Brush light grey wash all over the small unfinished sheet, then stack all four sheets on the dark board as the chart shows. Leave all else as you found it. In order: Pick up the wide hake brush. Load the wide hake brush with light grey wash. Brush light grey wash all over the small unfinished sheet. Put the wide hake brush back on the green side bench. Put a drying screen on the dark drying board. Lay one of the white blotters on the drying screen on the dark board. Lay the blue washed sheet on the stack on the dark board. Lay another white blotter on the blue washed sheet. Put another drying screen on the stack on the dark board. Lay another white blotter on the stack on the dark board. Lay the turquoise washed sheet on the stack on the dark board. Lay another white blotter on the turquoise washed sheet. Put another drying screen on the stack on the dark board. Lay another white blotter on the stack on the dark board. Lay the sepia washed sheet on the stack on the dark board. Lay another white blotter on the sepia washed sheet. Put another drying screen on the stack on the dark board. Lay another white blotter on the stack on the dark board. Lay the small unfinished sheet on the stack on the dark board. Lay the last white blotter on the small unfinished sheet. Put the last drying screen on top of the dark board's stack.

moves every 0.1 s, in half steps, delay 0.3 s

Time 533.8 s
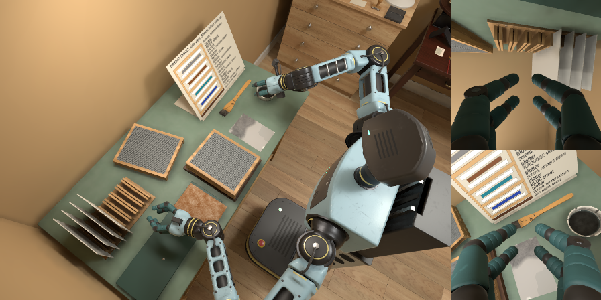C564 R547706425447574541580529553024t518480631i519520631m481520631r481480631e649673426 L446728292409525532468502405012t518513631i519485630m481485631r481516631e524685209

L483502478t500501500
hold
hold
hold
L477504508503498508500
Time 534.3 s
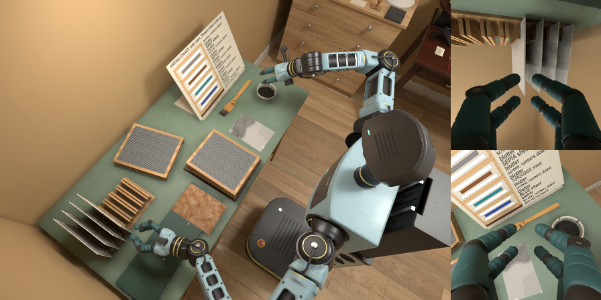C564 R552702433447575541580528553024t518480631i519520631m481520631r481480631e656675425 L436730281406517529470500405015t518516631i519485631m481484631r481515631e526685208

L452510517505498515500
L436514526505498515500
L433514531504500512500e449524553
L440510532
L449504531
L464500524
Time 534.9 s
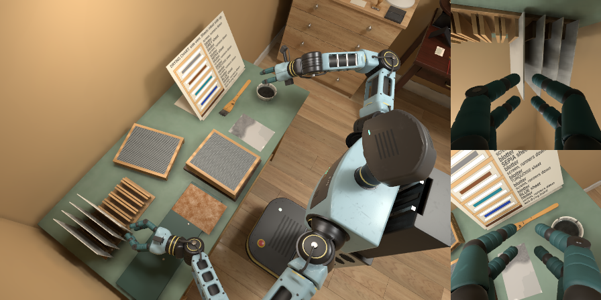C564 R553702433447574541580528553024t518480631i519520631m481520631r481480631e655675425 L429731283405511529471500404015t518516631i519485631m481484631r481515631e520689213

hold
hold
hold
hold
Lt500495500i500505500m500505500r500495500
